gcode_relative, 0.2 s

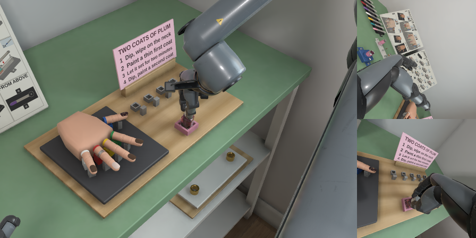R 412 -359 72, 1 0 -100, 64 -77 1, 8, tips 16 34 124, 24 57 125, 6 59 125, -14 43 57. L 441 167 267, 48 -86 15, -86 -43 28, 96, tips 17 13 122, 29 -106 123, 6 -107 125, -18 -107 121. Base. Camera 133 281 702, 31 -65 -69, -87 -49 8

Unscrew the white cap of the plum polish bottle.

T1 G91 G1 X-0.1 Y0.2 Z0.6 A-0.2 B0.2 C3.6 S0.0
